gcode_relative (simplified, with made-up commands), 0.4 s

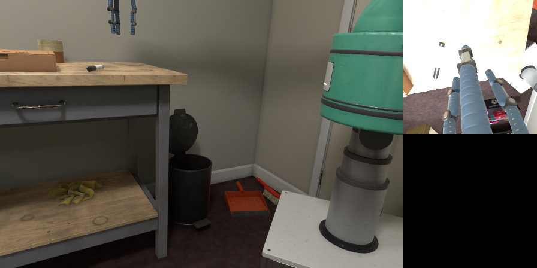R 893 145 1002, -1 -1 -100, -7 -100 1, 67. Camera 178 1038 958, 37 -88 -30, -92 -40 5

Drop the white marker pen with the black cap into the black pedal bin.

G91 G1 X30.1 Y73.4 Z-43.5 A0.1 B0.0 C-0.9 S66.5
